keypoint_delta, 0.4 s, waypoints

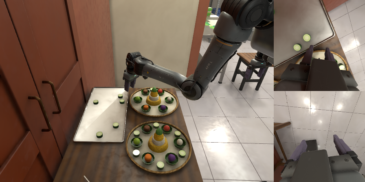R 818 611 1112, 0 100 0, 97 0 24, 94. L -45 594 937, -15 98 15, 63 -2 77, 42. Base. Camera 1462, 0 55 83, 100 0 0

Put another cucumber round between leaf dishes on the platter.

R500500500 L422518499529506469544503458 B500500500
